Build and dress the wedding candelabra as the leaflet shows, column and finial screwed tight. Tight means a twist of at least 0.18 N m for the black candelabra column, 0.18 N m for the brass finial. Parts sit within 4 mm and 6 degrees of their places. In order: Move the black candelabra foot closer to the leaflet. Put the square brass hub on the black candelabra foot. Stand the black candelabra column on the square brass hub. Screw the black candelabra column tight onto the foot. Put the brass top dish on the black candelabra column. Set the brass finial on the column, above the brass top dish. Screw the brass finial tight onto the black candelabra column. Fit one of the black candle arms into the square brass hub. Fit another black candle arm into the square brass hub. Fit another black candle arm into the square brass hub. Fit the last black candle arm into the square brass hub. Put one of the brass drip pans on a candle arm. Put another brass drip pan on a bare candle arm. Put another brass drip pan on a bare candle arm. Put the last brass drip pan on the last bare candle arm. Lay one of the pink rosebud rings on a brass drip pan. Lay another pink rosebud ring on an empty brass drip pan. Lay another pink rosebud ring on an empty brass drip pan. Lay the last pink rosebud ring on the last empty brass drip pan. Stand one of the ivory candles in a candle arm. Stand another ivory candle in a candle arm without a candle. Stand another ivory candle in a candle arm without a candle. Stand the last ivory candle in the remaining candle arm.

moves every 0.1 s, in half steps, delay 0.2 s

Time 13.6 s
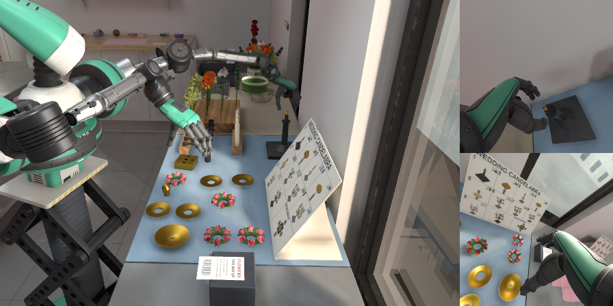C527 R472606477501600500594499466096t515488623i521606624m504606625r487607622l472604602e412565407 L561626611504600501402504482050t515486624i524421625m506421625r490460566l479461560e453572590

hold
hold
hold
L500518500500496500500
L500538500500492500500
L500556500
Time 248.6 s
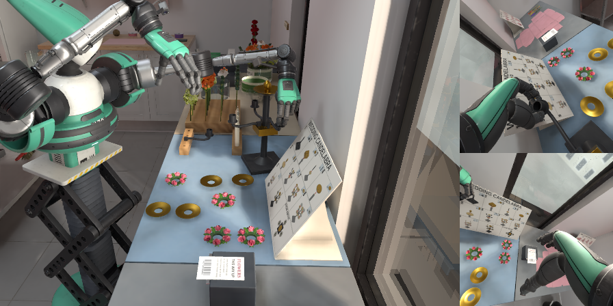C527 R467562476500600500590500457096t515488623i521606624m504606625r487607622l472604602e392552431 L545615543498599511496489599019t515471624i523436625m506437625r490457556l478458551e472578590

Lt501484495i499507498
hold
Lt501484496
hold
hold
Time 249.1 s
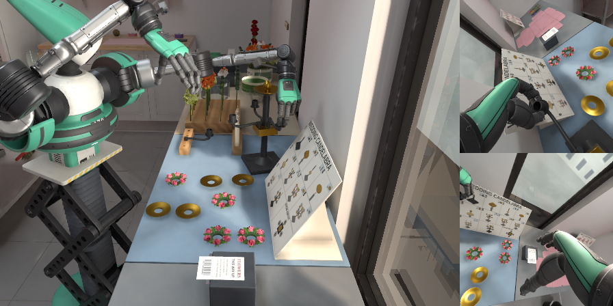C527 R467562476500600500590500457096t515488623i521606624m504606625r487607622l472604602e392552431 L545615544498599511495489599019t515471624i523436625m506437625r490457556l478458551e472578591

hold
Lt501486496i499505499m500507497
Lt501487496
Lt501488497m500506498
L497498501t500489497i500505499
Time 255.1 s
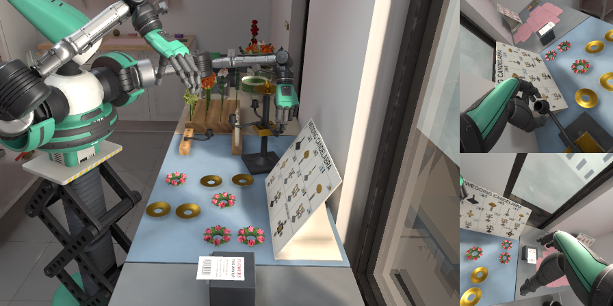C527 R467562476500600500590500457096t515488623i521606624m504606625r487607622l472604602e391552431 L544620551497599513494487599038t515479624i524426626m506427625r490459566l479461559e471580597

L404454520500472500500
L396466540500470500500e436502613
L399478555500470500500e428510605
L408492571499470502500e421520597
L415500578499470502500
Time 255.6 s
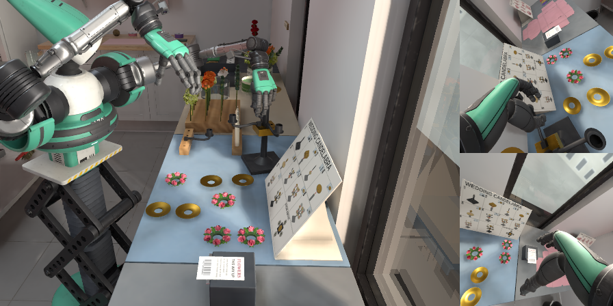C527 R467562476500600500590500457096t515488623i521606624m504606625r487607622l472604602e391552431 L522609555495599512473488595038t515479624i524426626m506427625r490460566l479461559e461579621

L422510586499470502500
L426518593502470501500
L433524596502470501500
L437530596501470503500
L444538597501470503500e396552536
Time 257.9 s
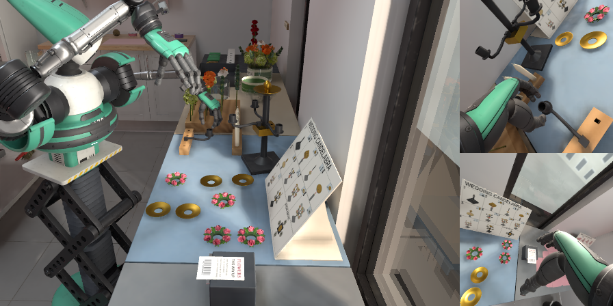C527 R467562476500600500590500457096t515488623i521606624m504606625r487607622l472604602e392552431 L477651620489599503409489541038t515479624i524426626m506427625r490460566l479461559e380607649

hold
L503500499
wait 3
L502516501
L504534500500498500500
L504542500
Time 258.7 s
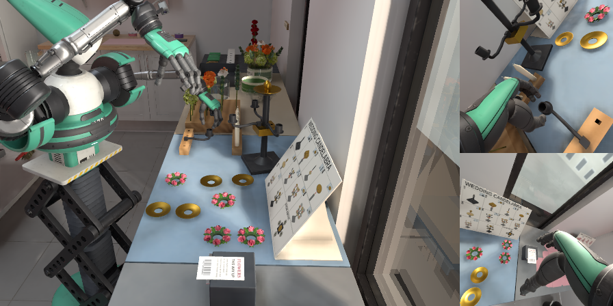C527 R467562476500600500590500457096t515488623i521606624m504606625r487607622l472604602e392552431 L478652620489599503409489541038t515479624i524426626m506427625r490460566l479461559e381607649

L502536501
L500520500
L498506499
hold
hold
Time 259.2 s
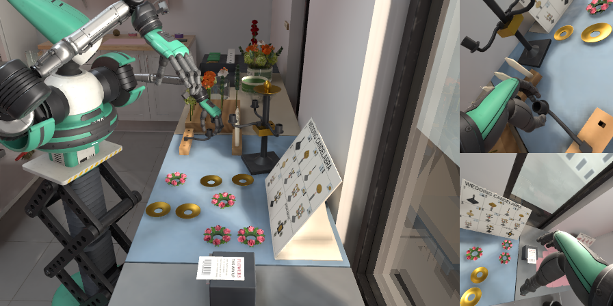C527 R467562476500600500590500457096t515488623i521606624m504606625r487607622l472604602e391552431 L478660620489599503409488540038t515479624i524426626m506427625r490460566l479461559e381606649

Lt500498500i500503500m500503500
Lt500492500i500509500m500509500
Lt500497500i499502500m500502500
Lt501486497i499507498m500506498r500500498l500500499
Lt500499500i500504500m500503500r500501500l500500501
Lt500501500m500504500r500500501
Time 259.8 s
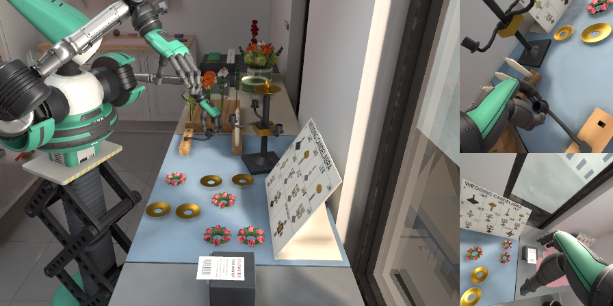C527 R467562476500600500590500457096t515488623i521606624m504606625r487607622l472604602e391552431 L478660620489599503409489540027t515474624i524432626m506433625r490460566l479461559e381606649

Lt499501501i500499501m500499501r500500501l500500501
Lt501487497i499505498m500505498r500499498l501500498
Lt502474491i498510496m500510495r500500497
Lt502476492i499511496m500511495r500500497l501500497
Lt501478493i499511497m500510497r500500497l501500497
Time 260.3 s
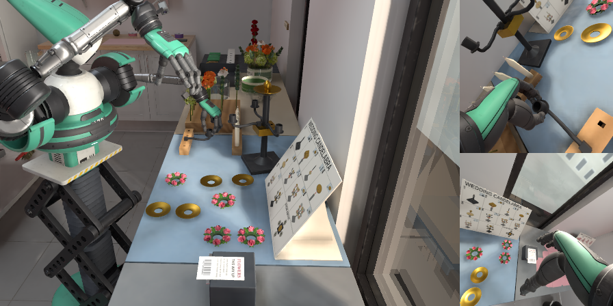C527 R467562476500600500590500457096t515488623i521606624m504606625r487607622l472604602e391552431 L478660620489599503409489540022t515472624i524435625m506435625r490460566l479461560e381606649

Lt501480493r500500497
Lt501481494i498510498m500509497r500500497l500500498
Lr500500497l500500498
Lt500484495i498507498m500507497l500500498
L500498500t500488497i499506498m500505498r500499497l500499498
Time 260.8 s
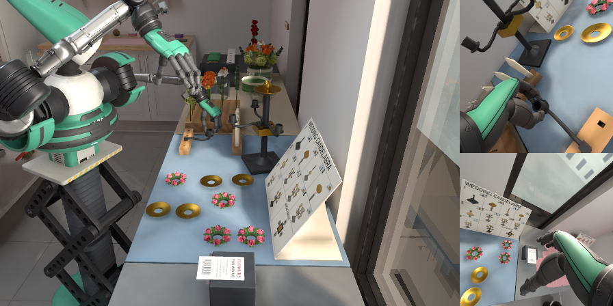C527 R466562476500600500590500457096t515488623i521606624m504606625r487607622l472604602e391552431 L478660620489599503409489540019t516470624i524436625m506437625r490460561l479461555e381606649

L500484500t500490497i499505498m500504498l500499498
L500466500t500491498l500499498
L500442500i499504499m500503499r499499498
L501420498t500489497m500504499l500499499
L501404498t500485495i499506498m500505498r499499499e513490506
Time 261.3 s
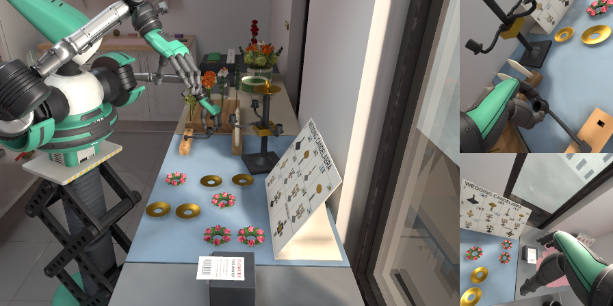C527 R467562476500600500590500457096t515488623i521606624m504606625r487607622l472604602e392552431 L478655620489599503409489540020t516471624i523436625m506437625r490459557l479459552e381605650

L498396499t501484495i499507498m500507497r500498499e517496506
L498394499t501484495i499508498e525490508
L498392499t502483494i499509497m500509496e533486510
L500394500t502482494e544486510
L500396500e544486510
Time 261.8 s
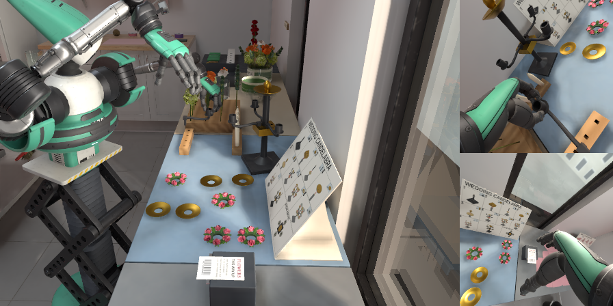C527 R467562476500600500590500457096t515488623i521606624m504606625r487607622l472604602e391552431 L478632620490599503409489540019t515470624i524435625m506436625r490457556l478459551e384603651

L499412497e540484509
L498432499t502481493i498509497m499510496e535482506
L500464500
L500488500
Lt502480494i499510497
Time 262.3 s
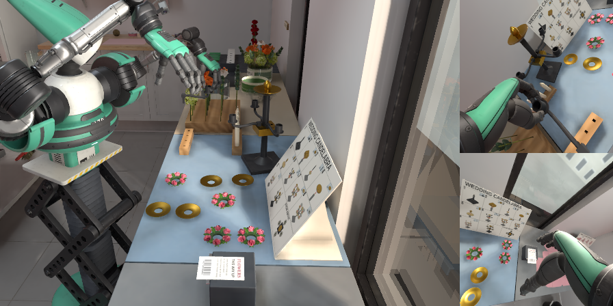C527 R467562476500600500590500457096t515488623i521606624m504606625r487607622l472604602e392553431 L478608620489599503409489540019t515470623i524436625m506436625r490457556l478459551e395599653

Lt502479493i499511497m500511496
hold
Lt502480493
Lt502482494i498509497m500510496 B502502505
Lt502484495m500509496 B507509519
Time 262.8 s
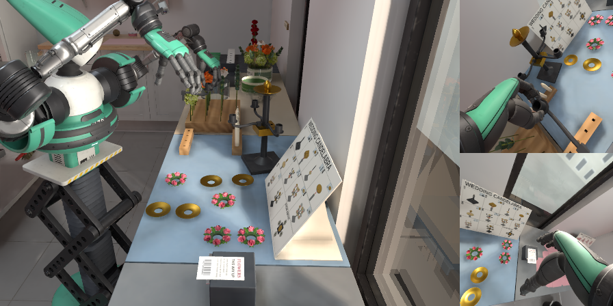C527 R467562476500600500590500457096t515488623i521606624m504606625r487607622l472604602e392553431 L478607620489599503409489540018t515469624i524436625m506436625r490457556l478459551e395599653

Li498508498 B514517538
Lt502485496m500508497 B519524552
B521527557
B519526553
Lt502485496i499507498 B514519540
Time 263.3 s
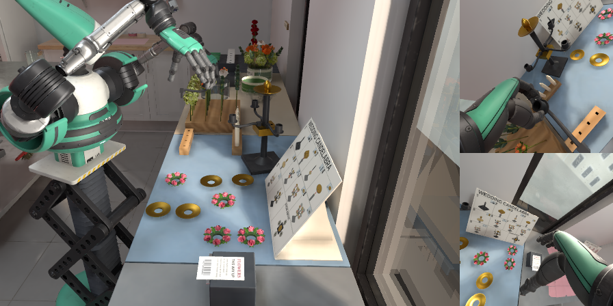C527 R481562491500600500594500467096t515488623i521606624m504606625r487607622l472604602e415553440 L476607636489599502405489529019t516470624i524435625m506436625r490457556l478459551e389599661

Lt501486496m500507497 B507509521
hold
Lt501487496
hold
hold
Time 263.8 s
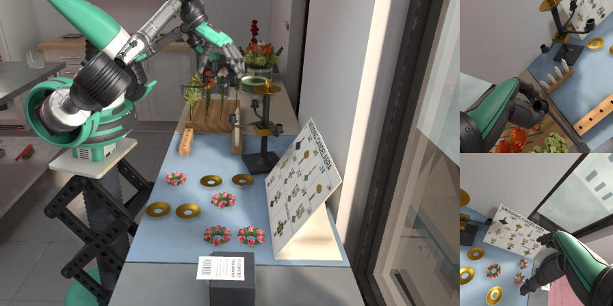C527 R492562507500600500597500476096t515488623i521606624m504606625r487607622l472604602e428552447 L473607650489599501403489520019t516470624i524435625m506436625r490457556l478459551e385599665

hold
hold
hold
hold
hold
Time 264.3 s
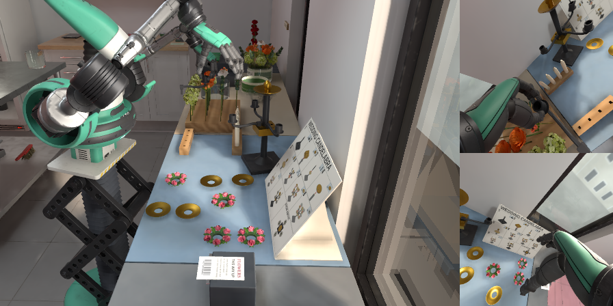C527 R492562507500600500597500476096t515488623i521606624m504606625r487607622l472604602e428553447 L474608650488599501403488520019t516470624i524435625m506436625r490457556l478459551e385599665

hold
L518480513
L539460521
L568450511500498500500
L588454492
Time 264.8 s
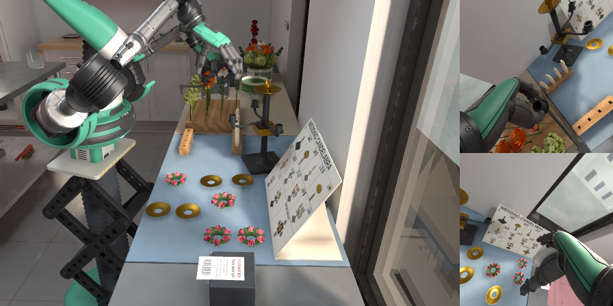C527 R492562506500600500597500476096t515488623i521606624m504606625r487607622l472604602e428553447 L475605652489599501403489520019t516470624i524436625m506436625r490457556l478459551e389597666

L598464472
L600474460
L599484453501498498500
L597490447
L594494444499498497500
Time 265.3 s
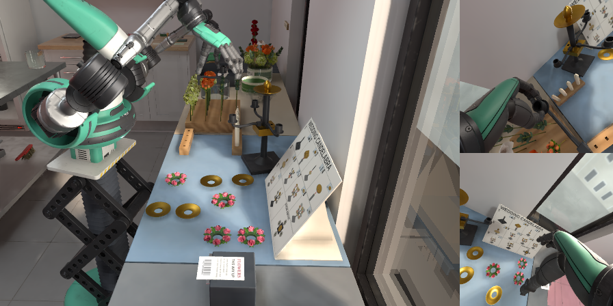C527 R492562506500600500597500476096t515488623i521606624m504606625r487607622l472604602e428553447 L498595647488599501403488519019t516470624i524436625m506436625r490457556l478459551e415588668

L593498441
L593500438501496498500
L592504436
Re500500500 L590506435e579484456
L589508437e575482452
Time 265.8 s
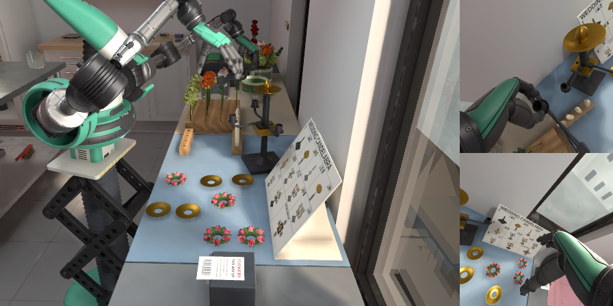C527 R492562506500600500597500476096t515488623i521606624m504606625r487607622l472604602e428553447 L523595632488599501402488517019t516470624i524436625m506436625r490457556l478459551e439585660

L589510437499498497500e573484447
L588516434e574488440
L586518433
L586520433501498498500
L584526432501496498500
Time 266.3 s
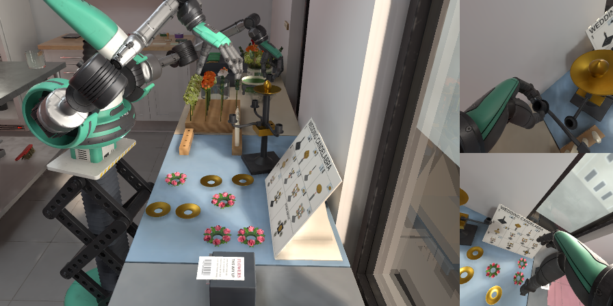C527 R492562506500600500597500476096t515488623i521606624m504606625r487607622l472604602e428553447 L546598616488599500402489516019t516470624i524436625m506436625r490457556l478459551e458581645

L583530431
L581538435
L575546439499498497500t502486495i499506498
L559554453
L539554470501498498500
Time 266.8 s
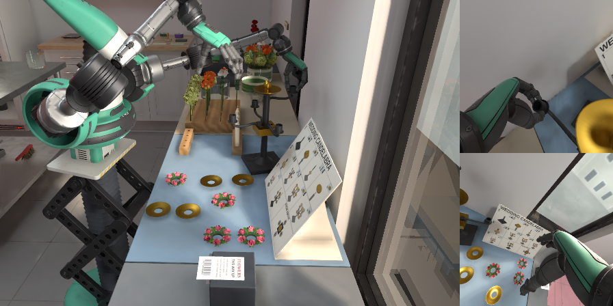C527 R492562506500600500597500476096t515488623i521606624m504606625r487607622l472604602e428553447 L566604600489599500402489515019t516470624i524436625m506436625r490457556l478459551e471580627

L520536487t501483495i499508498m499508497
Lt501479493i499510497m499510496
Lt501478493i498511497
Li498512497m500511496
Lt502480493i498511497
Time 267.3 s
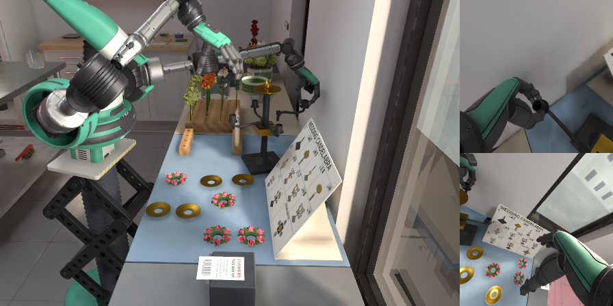C527 R492562506500600500597500476096t515488623i521606624m504606625r487607622l472604602e428553447 L575615593489599500402489513019t516469623i524435625m506436625r490457556l478459551e476582614

Lt502481494
Lt502483495i498509497m500509496
Lt501485496m500508497
L497498501t501487496i499507498m500507497
L489496499497498496500
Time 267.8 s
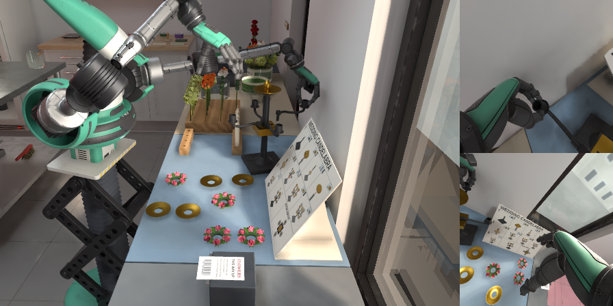C527 R492562506500600500597500476096t515488623i521606624m504606625r487607622l472604602e428553447 L575615593490599500401490513019t516470624i524436625m506436625r490457556l478459551e476582614

L479496497495496496500t501487496i499506498e484504550
L472496498495494496500m500506498
L471498499495494496500
L479504498
L489508499t501486495m500507497
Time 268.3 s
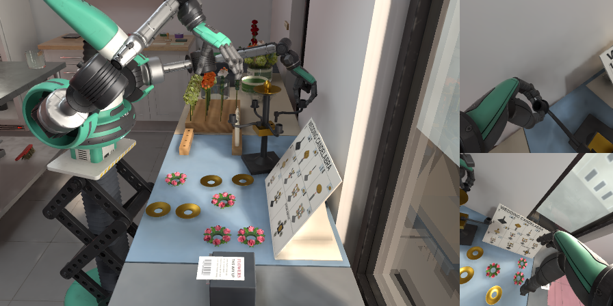C527 R492562506500600500597500476096t515488623i521606624m504606625r487607622l472604602e428553447 L571614592493600498401493511019t516470624i524436625m506436625r490457556l478459551e472584625

L496508498i499507498
L500508500t501485495
L500506500t501483495i499509498m500508497
L500504500t502480494i498510497m500510496
L498504499
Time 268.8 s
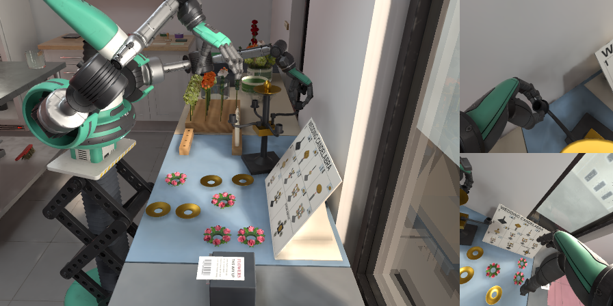C527 R492562506500600500597500476096t515488623i521606624m504606625r487607622l472604602e428553447 L569617592494600497401494510019t516470624i524435625m506436625r490457556l478459551e471585627

L498506499t502481494
L498506499t501483494i499509497m499509496
L497506501t501484495i499508498
L496508500m500508497
L496508500t501485496
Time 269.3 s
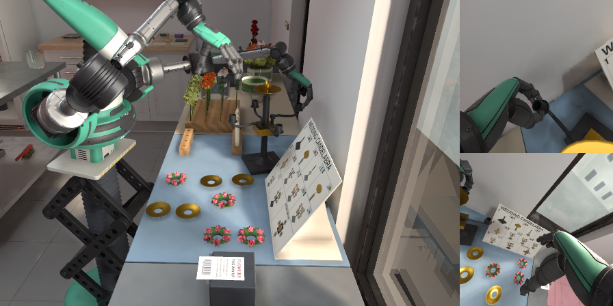C527 R492562506500600500597500476096t515488623i521606624m504606625r487607622l472604602e428553447 L569618592493600497401494510018t516469624i524436625m506436625r490457556l478459551e471586628

hold
Lt501486496i498508498
L498498499t501486496i498507498m500507497
Lt501487496i499506498
Lt501488496
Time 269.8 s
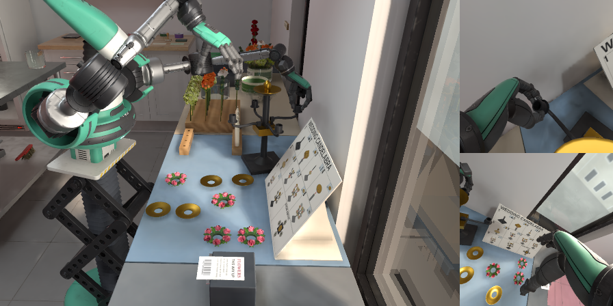C527 R492562506500600500597500476096t515488623i521606624m504606625r487607622l472604602e428553447 L568620592493600497401494510019t516470624i524436625m506436625r490457556l478459551e470586629

Lt501488497m500506498
L500500500
L498506499t501485496m499507497
L496514498i498507498
L496518498t501486496
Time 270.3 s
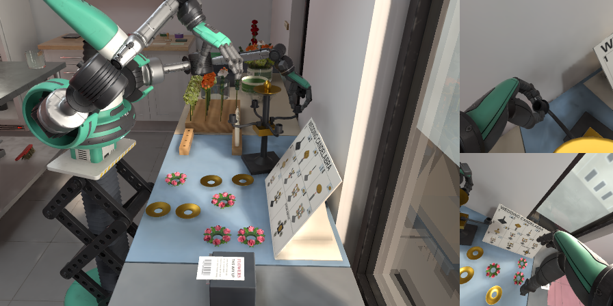C527 R492562506500600500597500476096t515488623i521606624m504606625r487607622l472604602e428553447 L568620592493600497401494510019t516470624i524436625m506436625r490457556l478459551e470587629

L498516499
L498508499i499507498
hold
Lt501485495i499508498
L497502501500500500500
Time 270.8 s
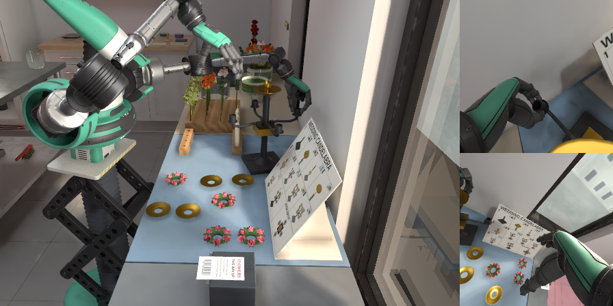C527 R492562506500600500597500476096t515488623i521606624m504606625r487607622l472604602e428553447 L568623591494600497401494510019t516470624i524435625m505436625r490457556l478459551e470588629

Lt501489497i499506499m501506498
Lt500497499i500502499m500502499
Lt500501500i500500499m499500500
Lt500502501i500499500m499499500
Lt500503500i500499500m500499500
Lt500503500i500498500m500498500
Lt500506500i500495500m501495500r500501501l500501501
Lt500507500i499493500m501492500r500501502l500501504
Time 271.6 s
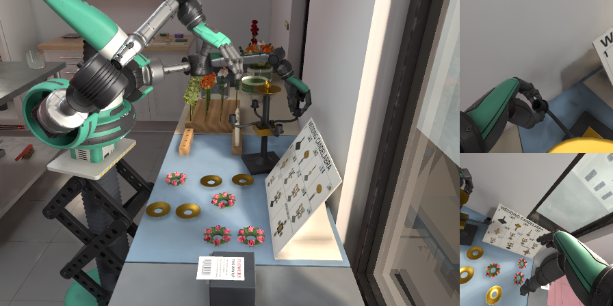C527 R492562506500600500597500476096t515488623i521606624m504606625r487607622l472604602e428553447 L567623592494600497401494510024t516472624i524432626m505434625r490457556l478459551e470588630

Li499495500r500502506l500501503
Li500498500m501497500r500501504l501501506
Lr500501506l501501504
Li500501500r500501505l501501504
hold
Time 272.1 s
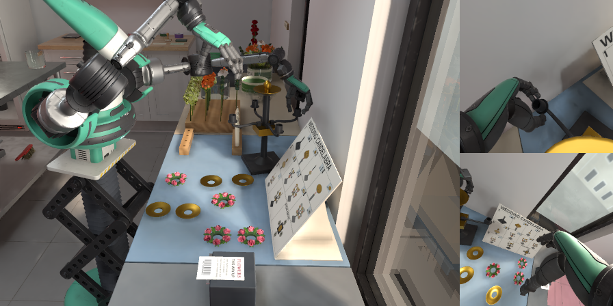C527 R492562506500600500597500476096t515488623i521606624m504606625r487607622l472604602e428553447 L567623592494600497401494510038t515479624i524426625m506426625r490459561l478460555e470588630

Lr500500502
Lr500500501l500500501
L500496500t500504500i500497500m500497500
L500484500t500509500i500491500m500492500
L500468496t500514500i500486500m500486500
L503450481501496498500t500517500i500483500m500483500
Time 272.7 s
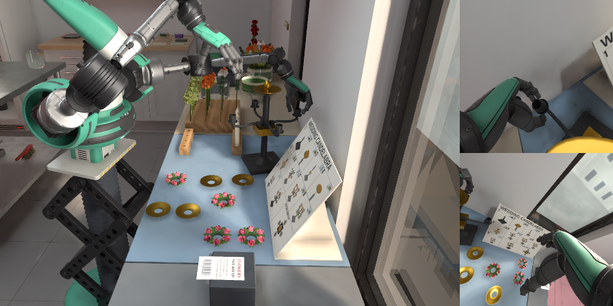C527 R492562506500600500597500476096t515488623i521606624m504606625r487607622l472604602e428553447 L567623592494600497401494510041t515481624i524425625m506425625r490460566l479461560e470588630

L503438462501494498500t500519500i500482500m500482500
L500440431501492498500t500514501i500485500m500484500
L493454405501490498500t500511500m500490500
L479468394501490498500e516478454
L462478397501490498500e509480469
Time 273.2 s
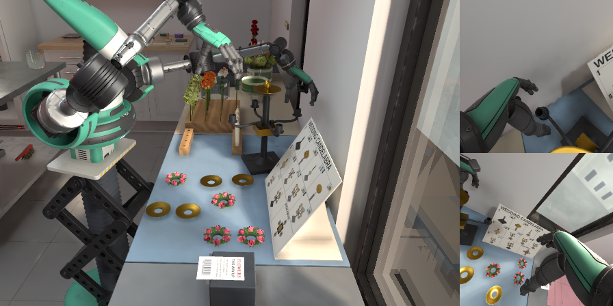C527 R492562506500600500597500476096t515488623i521606624m504606625r487607622l472604602e428553447 L568611584495600496400495506087t515504625i524401626m506402625r490460566l479461560e473583624

L444488406501492498500e503484486
L430496412501492498500
L417504424503494499500
L408508433502496501500
L401518447500498500500
